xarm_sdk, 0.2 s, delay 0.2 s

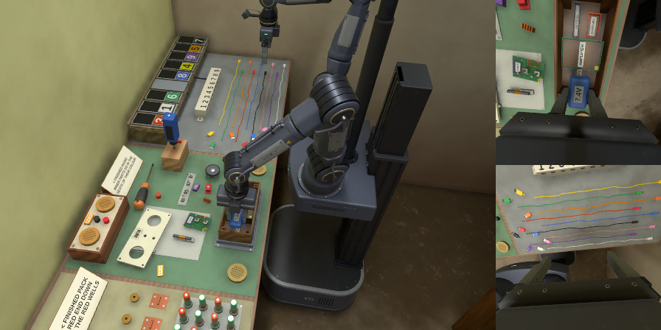R 323 -306 1093, 0 0 -100, 0 -100 0, 110. L 313 376 917, 0 0 -100, -100 -2 0, 36. Base. Camera 177 1069 1890, 10 -68 -72, -99 -17 2
right.set_servo_cartesian([322.7, -306.4, 1092.5, -180.0, 0.1, 0.0])
right.set_gripper_position(850)
left.set_servo_cartesian([313.2, 375.6, 917.2, -179.9, -0.1, -88.8])
left.set_gripper_position(279)
base.move(0.0, 0.0, 0.0)

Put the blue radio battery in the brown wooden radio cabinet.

right.set_servo_cartesian([322.7, -306.4, 1092.5, -179.9, 0.2, 0.0])
left.set_servo_cartesian([313.2, 374.4, 913.5, -179.9, -0.1, -88.9])
left.set_gripper_position(206)
base.move(-0.2, 0.1, 0.0)
